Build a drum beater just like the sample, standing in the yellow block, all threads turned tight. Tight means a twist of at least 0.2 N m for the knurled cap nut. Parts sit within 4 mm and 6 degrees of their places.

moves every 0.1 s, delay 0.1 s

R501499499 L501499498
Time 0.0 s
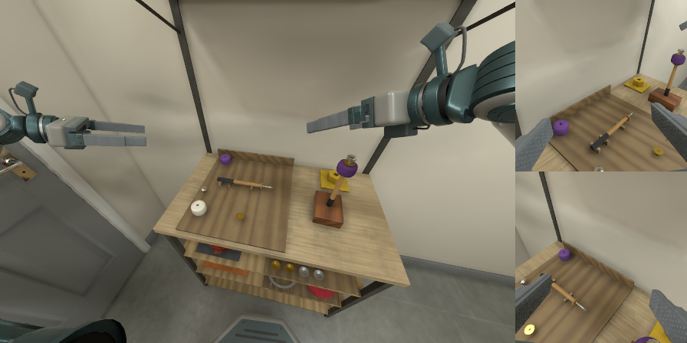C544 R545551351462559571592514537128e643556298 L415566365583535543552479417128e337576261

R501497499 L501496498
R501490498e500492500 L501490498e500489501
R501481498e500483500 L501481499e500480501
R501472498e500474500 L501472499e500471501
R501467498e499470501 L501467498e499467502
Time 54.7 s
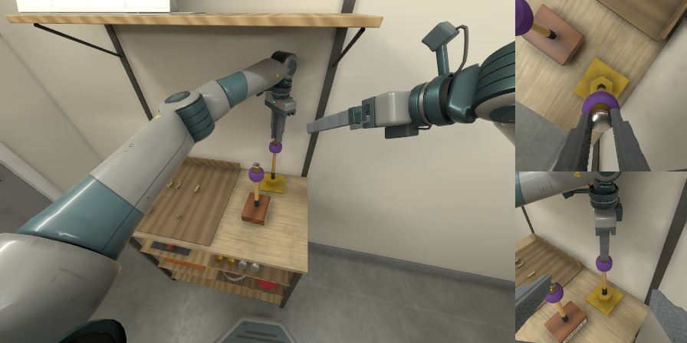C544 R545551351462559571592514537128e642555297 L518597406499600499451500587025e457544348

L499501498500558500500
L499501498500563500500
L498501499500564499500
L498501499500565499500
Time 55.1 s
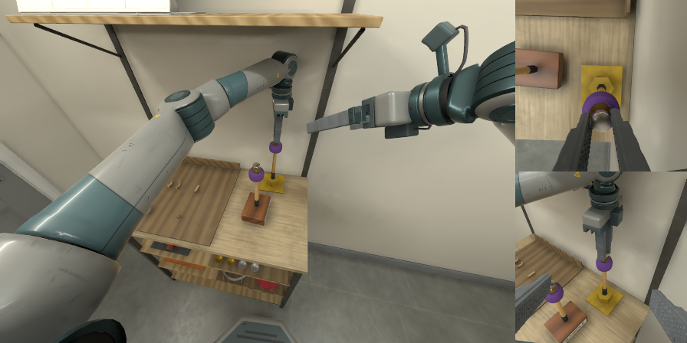C544 R545551351462559571592514537128e642555297 L518597406499600500512500599025e457544348

L498500499499565499500
L499500499500562500500
L499500499500544500500
L499500498500524500500
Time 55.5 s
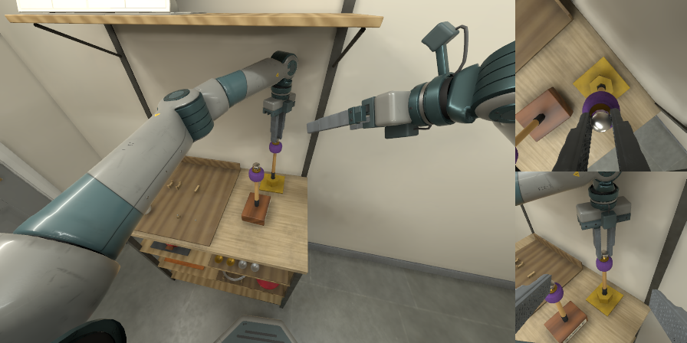C544 R545551351462559571592514537128e642555297 L518597406499600500575501566025e457543348

hold
hold
hold
hold
L498500499500480500511
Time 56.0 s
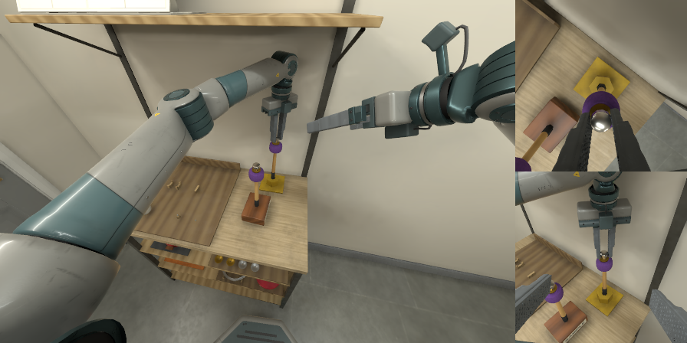C544 R545551351462559571592514537128e642555297 L518597406499600500583501556025e457543348

L498500499500460500500
L499500499501444500500
L499499498501439500500
L499499498501438500500
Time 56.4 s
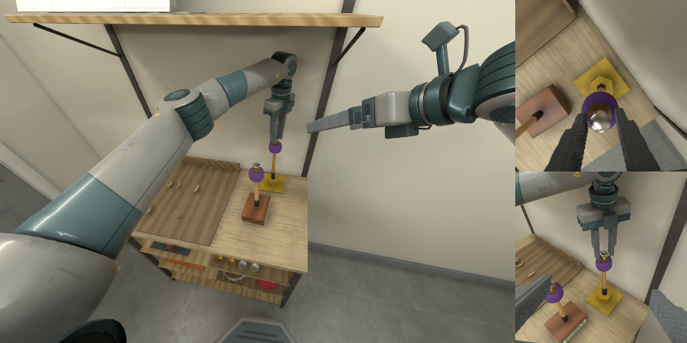C544 R545551351462559571592514537128e642555297 L518598406499600500558501581036e457543348

L498499498500437500500
L498499498500437500500
L498499498500440500500
L499499498501457500500
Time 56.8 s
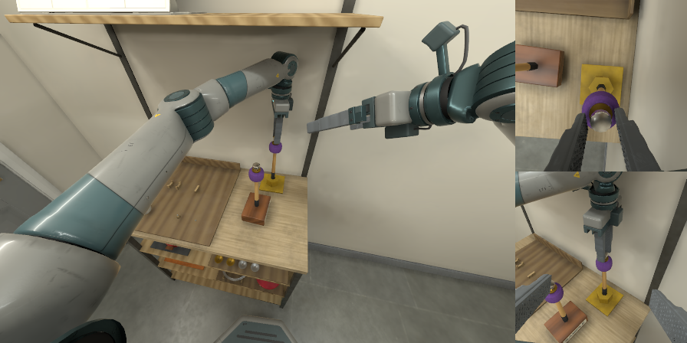C544 R545551351462559571592514537128e642555297 L518598406499600500489500599036e457543348

hold
hold
hold
hold
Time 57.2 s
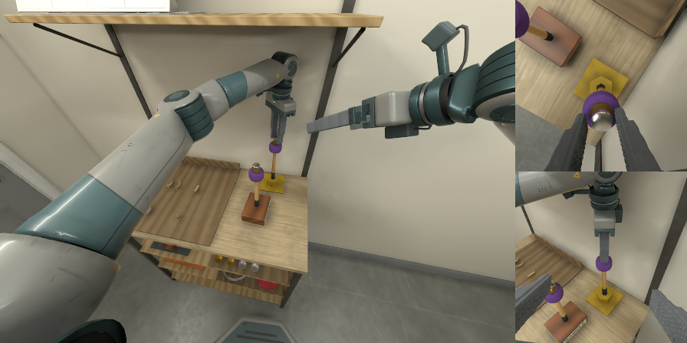C544 R545551351462559571592514537128e642555297 L518598406499600500453499588036e457544348

hold
hold
hold
L497499498
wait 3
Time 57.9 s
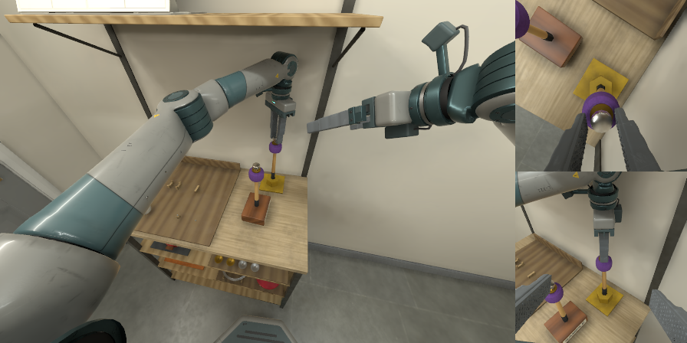C544 R545551351462559571592514537128e642555297 L518598406499600500453499588036e456544348

L498499498
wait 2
L498499498500520500464
L499499498499541500500
L499499499499556500500
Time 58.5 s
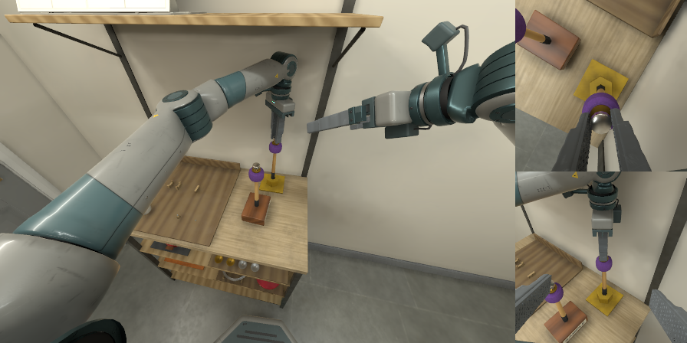C544 R545551351462559571592514537128e642555297 L518598406499600500463500593026e456544348

L499499499499561500500
L499499498499562499500
L498499498499563499500
L498499498499563499500
